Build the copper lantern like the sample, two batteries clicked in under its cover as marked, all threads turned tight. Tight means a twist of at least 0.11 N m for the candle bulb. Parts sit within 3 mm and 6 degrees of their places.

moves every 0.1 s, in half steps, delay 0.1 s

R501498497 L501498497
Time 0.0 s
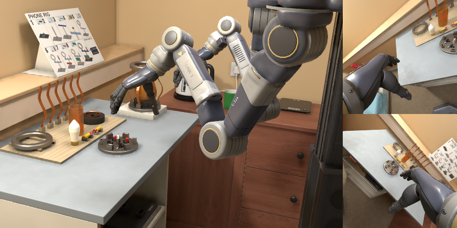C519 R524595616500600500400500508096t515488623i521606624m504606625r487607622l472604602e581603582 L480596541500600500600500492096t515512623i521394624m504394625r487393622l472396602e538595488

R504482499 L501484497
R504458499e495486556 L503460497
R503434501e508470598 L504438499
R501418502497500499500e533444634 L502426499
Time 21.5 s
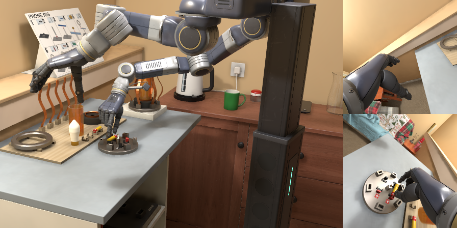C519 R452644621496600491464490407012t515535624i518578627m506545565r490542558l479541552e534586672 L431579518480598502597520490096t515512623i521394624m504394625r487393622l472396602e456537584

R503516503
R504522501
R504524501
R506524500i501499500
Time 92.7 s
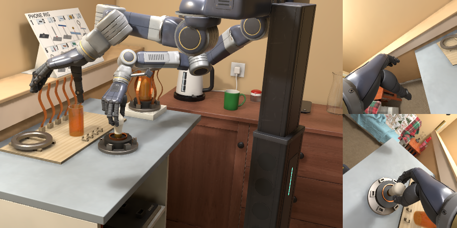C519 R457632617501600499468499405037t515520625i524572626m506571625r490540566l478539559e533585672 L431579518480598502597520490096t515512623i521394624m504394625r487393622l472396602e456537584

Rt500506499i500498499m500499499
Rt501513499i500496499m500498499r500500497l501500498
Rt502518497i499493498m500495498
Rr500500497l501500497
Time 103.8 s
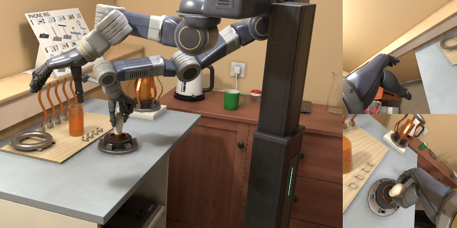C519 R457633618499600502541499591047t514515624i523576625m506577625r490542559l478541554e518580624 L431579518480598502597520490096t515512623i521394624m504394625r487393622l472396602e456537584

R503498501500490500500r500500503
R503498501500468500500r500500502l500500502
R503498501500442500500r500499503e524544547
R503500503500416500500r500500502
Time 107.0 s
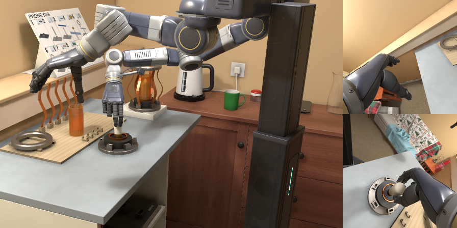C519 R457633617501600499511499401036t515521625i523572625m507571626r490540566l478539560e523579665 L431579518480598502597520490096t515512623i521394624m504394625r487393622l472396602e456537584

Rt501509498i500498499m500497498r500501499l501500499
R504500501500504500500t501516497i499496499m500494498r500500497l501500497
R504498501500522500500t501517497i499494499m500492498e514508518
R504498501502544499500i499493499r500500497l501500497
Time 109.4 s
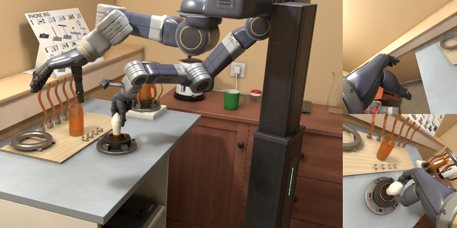C519 R458633618498600500456499590028t511524624i524569625m506564623r490543556l478541551e530595644 L431579518480598502597520490096t515512623i521394624m504394625r487393622l472396602e456537584

hold
Rt507508499i499497499
Rt500501500i500499500
Rt500499500i500502500m500502500
Rt501498500i500503500m500504500
Rt502498500i500505500m500505500
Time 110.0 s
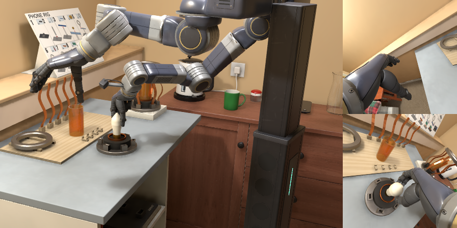C519 R458633618498600500456499590031t509521624i523570625m506564623r490543556l478541551e530595644 L430579518480598502597520490096t515512623i521394624m504394625r487393622l472396602e456537584

Rt504495500i500507500m500509501r500499502l500499501
Rt506496500i500505500m500509501r500499504l500499503
Rt507497500m500507501r500498507l501498506
Rt506499500m500504501
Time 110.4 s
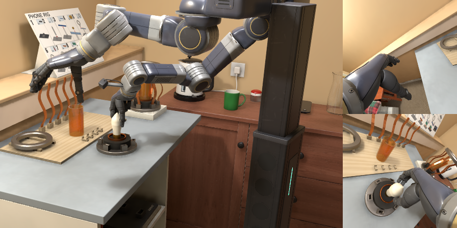C519 R457633618498600500457499590045t513515624i523576625m506574624r490542558l478540553e529595644 L431579518480598502597520490096t515512623i521394624m504394625r487393622l472396602e456537584

Rt502501500r500500503l500500502
Rt499501500r500500502l500500502
Rm500501500r500500502
Rt499501500r500500502
Rr500500502l500500502
hold
Rl501500501
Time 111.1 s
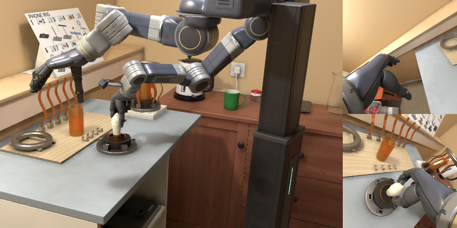C519 R457633618498600500457499590047t515515624i523577625m506577625r490541565l478539559e529595644 L431579518480598502597520490096t515512623i521394624m504394625r487393622l472396602e456537584

Li501500500r500507501l500501500
Li502500500m501500500r500533498l502518507
Lm502500500r502561474l505549500
Li502500500r502554453l507562474
Lr504530452l505543455
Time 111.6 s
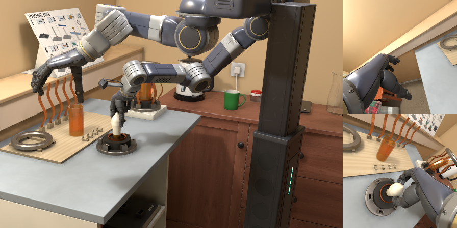C519 R457633618498600500457499590047t515515624i523577625m506577625r490541566l479539559e529595644 L431579518480598502597520490096t515512623i523395624m505394625r486431617l473418609e456537584

Lr502507473l503515462
Lr500501492l501500480
Lr500500494
R503490501 Lt500493501i500508501m500508500l501500496
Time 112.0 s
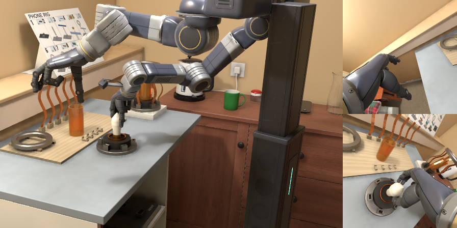C519 R457633618498600500457499590047t515515624i523577625m506577625r490541566l479539559e529595644 L431579518480598502597520490096t515512623i524395624m506394625r490460571l478461564e456537584

R503472501 Lt500488501m500512500
R501456502e483484507 Lt500492501i500507501r500500499l500500499
R500448500 Lt500495500i500504500
R502450508502498499500 Lt500494501i500504500m500502500
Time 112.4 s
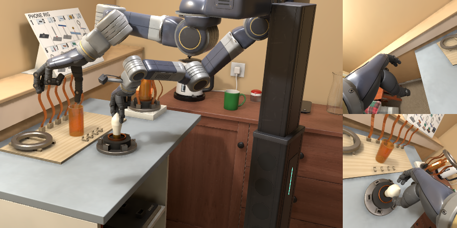C519 R457627618498600500457499590046t515516624i523577625m506577625r490541566l479539559e528593645 L431579518480598502597520490084t515502624i524403626m506404625r490460566l479461560e456537584

R505454523504494499500 Lt500499500i500501500m501500500
R508456550506492500500 Li500500499
R509454579509488503500 Li500499500
R515454598511484503500 Li500501500
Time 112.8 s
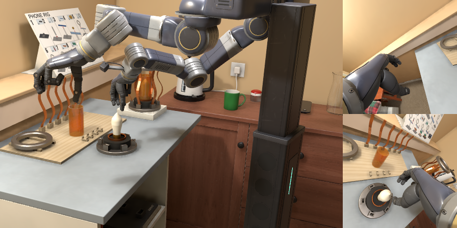C519 R457617624498600503453497588046t515516624i523577625m506577625r490541566l479539559e526591649 L430579518480598502597520490079t515500625i524406625m507406625r490460566l479461559e456537584

R522454602513482502500e535500575 Li500500501
R534452598511484503500e540500573
R546448590507486502500e546504565
R557442580504488501500e548504558 Li500500499
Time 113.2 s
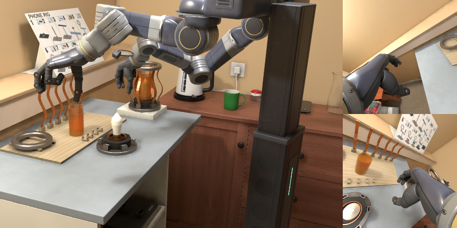C519 R461606646495599511443488581046t515516624i523577625m506577625r490541566l479539559e534592665 L431579518480598502597520490080t515501624i524405626m507406625r490460566l479461559e456537584

R569438570503488501500e548502552
R572442559500490500500e545500542
R563450547498494501500e535484550
R557456540498496501500e536442585
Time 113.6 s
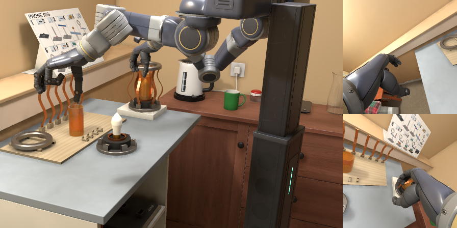C519 R475594662493599512436486575046t515516624i523577625m506577625r490541566l479539559e545593676 L431579518480598502597520490080t515501624i524406625m507406625r490460566l479461559e456537584

R567456546499494498500e552426597
R581452556497492497500e574442579
R591456561497490499500e599456565
R594464564501490502500e617478544
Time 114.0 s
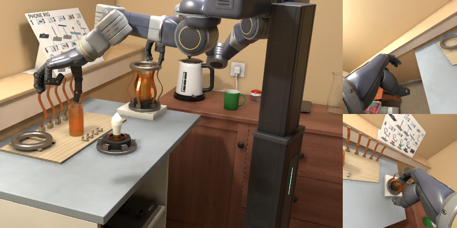C519 R490584673493599511432487572046t515516624i523577625m506577625r490541566l479539559e557581694 L430579518480598502597520490080t515501624i524405625m507406625r490460566l479461559e456537584

R595480566501488502500e630512513
R594496569501488504500e641540480
R592508571502488506500e645554449
R590514572504488505500e634556425
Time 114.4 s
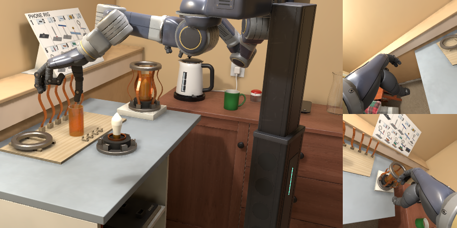C519 R510579688490599510426485565046t515516624i523577625m506577625r490541566l479539559e586582698 L431579518480598502597520490080t515501624i524405625m507406625r490460566l479461559e456537584

R587514567504488505500
R578514561503488503500
R559514546503492503500
R539510529501496502500
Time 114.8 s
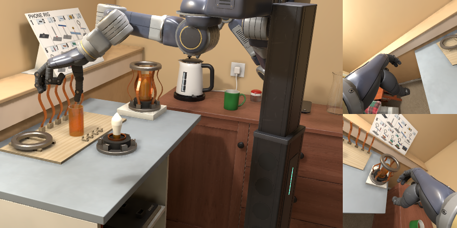C519 R528582703485598511420481557046t515516624i523577625m506577625r490541566l479539559e610594681 L431579518480598502597520490080t515501624i524405625m507406625r490460566l479461559e456537584

R521504514500498500500
hold
hold
hold
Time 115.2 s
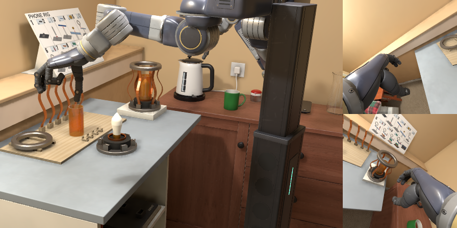C519 R533584708483598511419480556046t515516624i523577625m506577625r490541566l479539559e613596675 L431579518480598502597520490080t515501624i524405625m507406625r490460566l479461559e456537584

hold
hold
R501500496 L501500496
hold
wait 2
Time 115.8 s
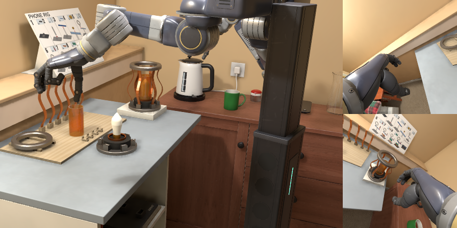C519 R533584707483598511419480556046t515516624i523577625m506577625r490541566l479539559e613596675 L431579518480598502597520490080t515501624i524405625m507406625r490460566l479461559e456537584

L500508525499510498500
L495520556501520497500
L490530585501528496500
L488536605501534496500e550518570
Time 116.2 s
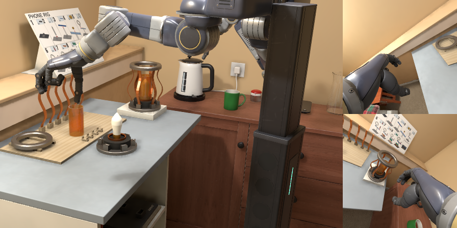C519 R533584707483598511419480556046t515516624i523577625m506577625r490541566l479539559e613596675 L430581524482598504597519483080t515501624i524405625m507406625r490460566l479461559e458539588

L487540611499536496500e556514568
L487542611499538496500e559518561
L487540611498538494500e562520556
L487538609498536494500e563516551
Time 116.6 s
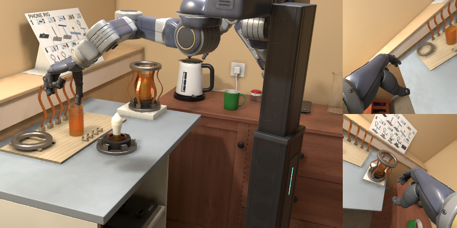C519 R533584708483598511419480556046t515516624i523577625m506577625r490541566l479539559e613597676 L426590549487599507589515457080t515501624i524405625m507406625r490460566l479461559e470543603

L486538612499536496500
L486538612497534497500
L487536611495534497500e556518530
L486534614495534497500e547512523
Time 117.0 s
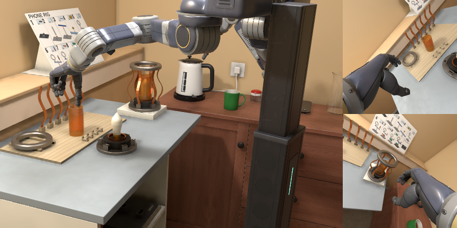C519 R533584707483598511419480556046t515516624i523577625m506577625r490541566l479539559e613596675 L423599574493599507574510434080t515501624i524405625m507406625r490460566l479461559e484548613

L486532614495534497500e539512517
L486532614497532499500e531516511
L486532612497530499500e523516507
L487536611497530499500e514512504
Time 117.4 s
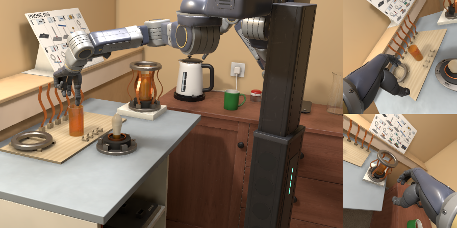C519 R533584708483598511419480556046t515516624i523577625m506577625r490541566l479539559e613596675 L420607600497600505554506416080t515501624i524405625m507406625r490460566l479461559e493551617

L487538609497530499500e504516499
L486542607496528499500e496522495
L486542599496526499500e484520490
L488538588498524501500e477516488
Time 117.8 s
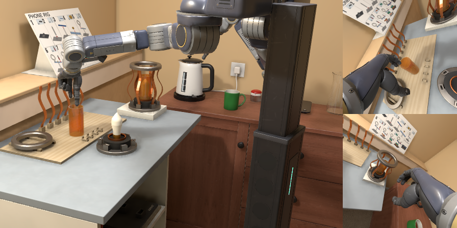C519 R533584708483598511419480556046t515516624i523577625m506577625r490541566l479539559e613596675 L416616625500600501534502406080t515501624i524405625m507406625r490460566l479461559e494554617

L491528562500516500500
L495518535500510500500
L496506514
hold
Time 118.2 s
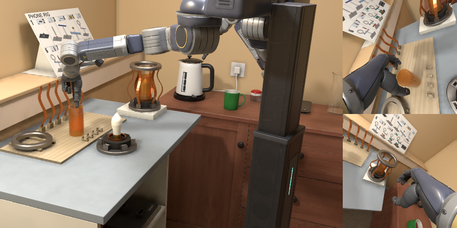C519 R533584708483598511419480556046t515516624i523577625m506577625r490541566l479539559e613597675 L414623641501600500520499402080t515501624i524405625m507406625r490460566l479461559e490557615

hold
L501500496
L501500496
hold
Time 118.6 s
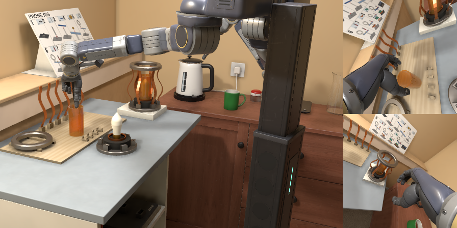C519 R533584707483598511419480556046t515516624i523577625m506577625r490541566l479539559e613597675 L414623642500600500520500402080t515501624i524405625m507406625r490460566l479461559e490557615

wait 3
L499498496
R499496496
L499498496
R501498496
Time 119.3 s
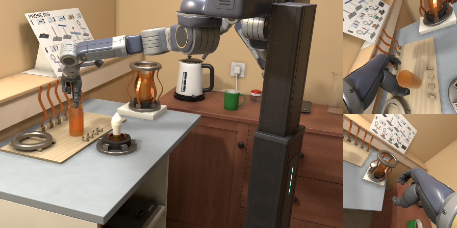C519 R533584707483598511419480556046t515516624i523577625m506577625r490541566l479539559e613596676 L414623641500600500520500402080t515501624i524405625m507406625r490460566l479461559e490557615

hold
hold
L498518494t500495500i500507500m499505500
L498538492501500502500
L498542494t500495500i500507500m500505500
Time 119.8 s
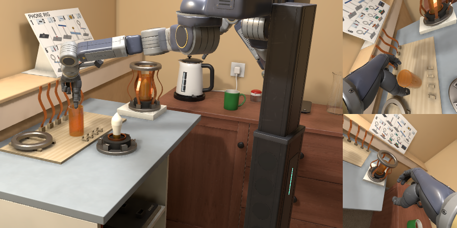C519 R533584707483598511419480556046t515516624i523577625m506577625r490541566l479539559e613596676 L414624641500600500520500402078t515500624i524407625m507406625r490460566l479461559e490558614

L499534496t500495500i500506500m500505500
L501520497t500495500i500506500m500505500
L501506497t500495500i500506500m500505500
Lt500496500i500506500m500505500
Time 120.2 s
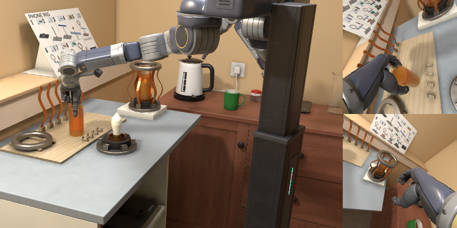C519 R533584707483598511419480556046t515516624i523577625m506577625r490541566l479539559e613596676 L413632641500600500520500402063t515493624i524416625m506414625r490460566l479461559e489562613

Lt500496500i500505500m500505500
Lt500495500i500505500m500505500
Lt500501500i500499500m500505500
Lt500501500m500505500
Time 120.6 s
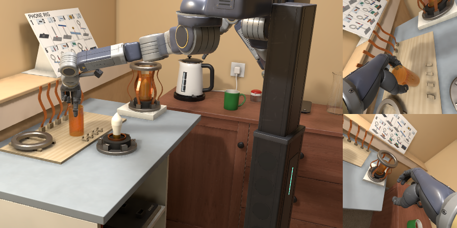C519 R533584707483598511419480556046t515516624i523577625m506577625r490541566l479539559e613596676 L413632641500600500520500402054t515490624i524421625m506420625r490460566l479461559e489562613

Lm500505500
Lt500494500i500502500m500501500
Lt500488499i499505500m500502499r500499498l500500498
Lt501482498i499508499m500505498r500500497
Lt501485499m500507498r500500497l501500497
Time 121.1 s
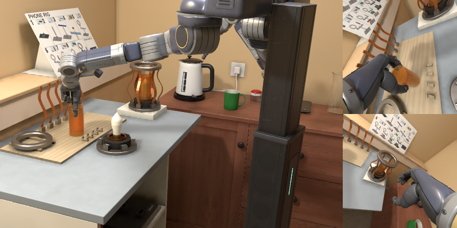C519 R533584707483598511419480556046t515516624i523577625m506577625r490541566l479539559e613596676 L413632641500600500520500402053t515489624i524421625m506422626r490460566l479461559e489562613

Lt501485499i499509499m500509498r500500497
Lr500500497l501499498
Lr500500497l501500498
L501488496t501484498r500500497l500500498
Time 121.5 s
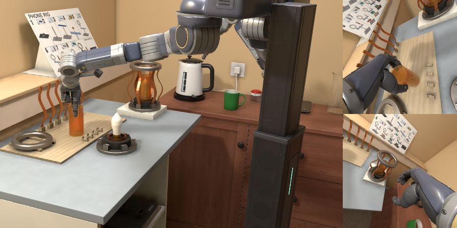C519 R533584707483598511419480556046t515516624i523577625m506577625r490541566l479539559e613596676 L413632641500600500520500402051t515489624i523422625m506423625r490460562l479461556e489562613

L501478496e497484503
L501474497r500499497l500500498
L501478497
L501486497
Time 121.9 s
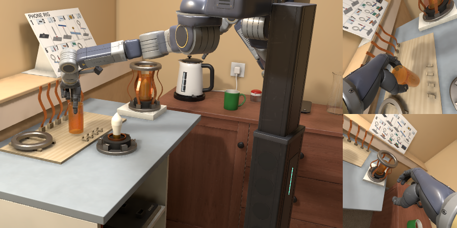C519 R533584707483598511419480556046t515516624i523577625m506577625r490541566l479539559e613596675 L413628641499600500520500402051t515489624i523422625m506423625r490460559l479460554e489560614

Lt500484498i500508499r499499499l500499499
hold
hold
L515480489r500499499l500499499
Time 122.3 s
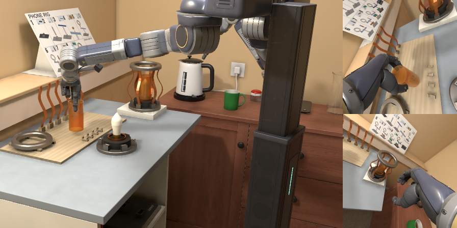C519 R533584707483598511419480556046t515516624i523577625m506577625r490541566l479539559e613596675 L413627641500600500520500402051t515489624i524422625m506423625r490459557l479460552e489559614

L531460479
L548440472
L562430463e552468525
L573430458498502501500e560464525
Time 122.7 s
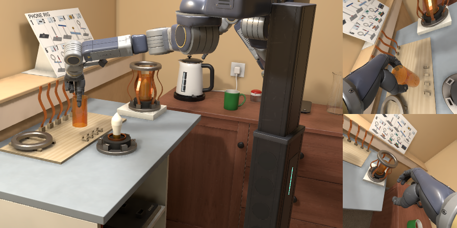C519 R533584707484598511419480556046t515516624i523577625m506577625r490541566l479539559e613596675 L419619637499600500520500402051t515489624i524422625m506423625r490458556l478459551e496557618

L578436454e566468521
L579438451497500499500e559472515
L577440452e558476511
L569446459e551478507
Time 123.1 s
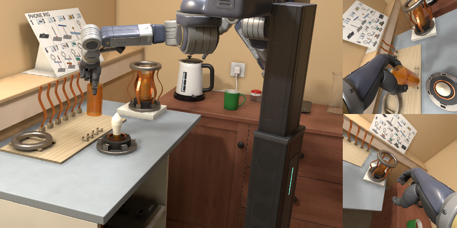C519 R533584707483598511419480556046t515516624i523577625m506577625r490541566l479539559e613596676 L436604628498600500520500402051t515489624i524422625m506423625r490458556l478459551e511549622

L560456464e544480505
L556476465497500499500t502484498r500499499e540492502
L552496466e535502499
L539506473e525504498
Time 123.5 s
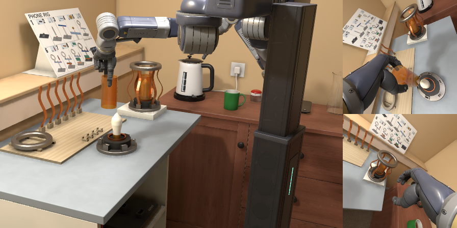C519 R533584707483598511419480556046t515516624i523577625m506577625r490541566l479539559e613596676 L450595620498600499520499402051t515489624i524422625m506423625r490458556l478459551e521546624

L527510481e521506500
L513508489e508502499
hold
hold
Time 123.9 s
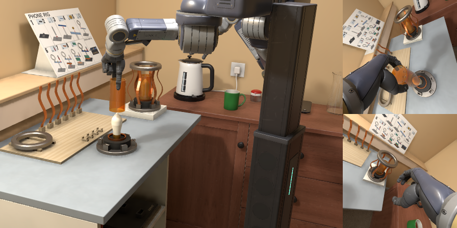C519 R533584707483598511419480556046t515516624i523577625m506577625r490541566l479539559e613596676 L457597617499600498520499402051t516489624i524422625m506423625r490457556l478459551e526547623

hold
hold
L501518497501500502500
L501538497
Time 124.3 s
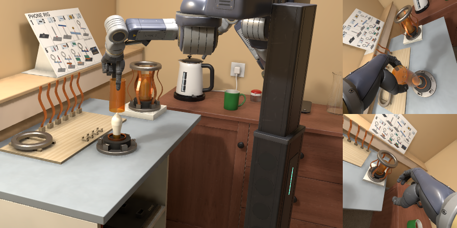C519 R533584707483598511419480556046t515516624i523577625m506577625r490541566l479539559e613596676 L457597617499600498520499402051t516489624i524422625m506423625r490457556l478459551e526546623

L501552497
L501558497
L501560497e501526496
L501558497e501522496
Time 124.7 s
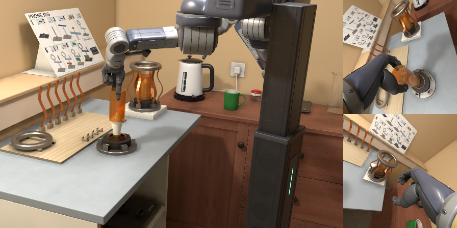C519 R533584707483598511419480556046t515516624i523577625m506577625r490541566l479539559e613596676 L457608617498600498520499402051t516489624i524422625m506423625r490457556l478459551e527553623

L501548496e499522496
L501536496e499520496
L501518497e499508498
L501504497
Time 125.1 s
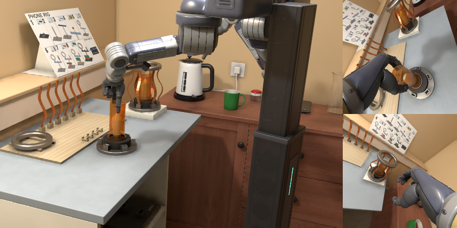C519 R533584707483598511419480556046t515516624i523577625m506577625r490541566l479539559e613596676 L457619617498600498520499402051t516489624i524422625m506423625r490457556l478459551e526558622

hold
hold
hold
L499510498
L499520498
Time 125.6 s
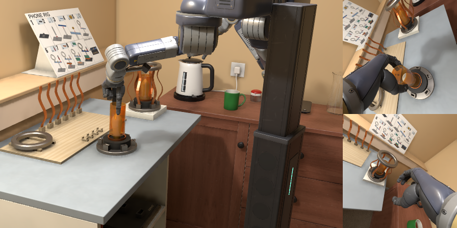C519 R533584707483598511419480556046t515516624i523577625m506577625r490541566l479539559e613596676 L457620617498600498520499402051t516489624i524422625m506423625r490457556l478459551e527558622

L499522498
L501518496
L501510496
hold
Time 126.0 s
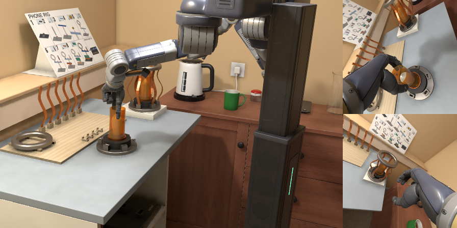C519 R533584707483598511419480556046t515516624i523577625m506577625r490541566l479539559e613596676 L456624617498600498520499402051t515489624i524422625m506423625r490457556l478459551e526560621

hold
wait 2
Lt500492500i499504500m500504500
L501504497502502499500t500499500i500500501m500500501
Lt500501500i500498500m500498500
